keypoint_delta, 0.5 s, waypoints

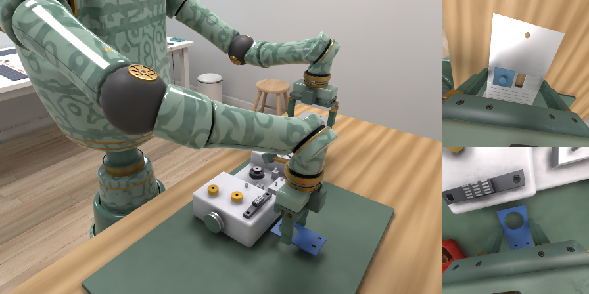R 150 463 456, 0 100 0, 63 0 78, 53. L 256 395 801, 0 100 0, 78 0 -62, 106. Base. Camera 513, 0 51 86, 100 0 0

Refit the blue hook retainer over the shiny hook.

R493434526508501510493500491 L500499500491500507508501493 B500500500
